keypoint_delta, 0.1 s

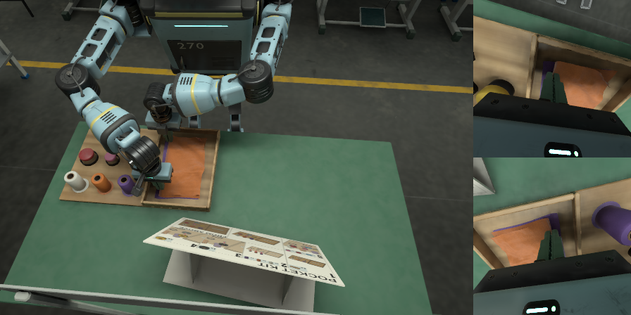R -251 873 427, 0 100 1, -100 0 6, 2. L -244 872 620, -1 100 -3, 100 1 -6, 2. Base. Camera 920, 0 85 52, 100 0 0

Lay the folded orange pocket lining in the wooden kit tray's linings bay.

R501500500522500497478500500 L501501500523500498479500501
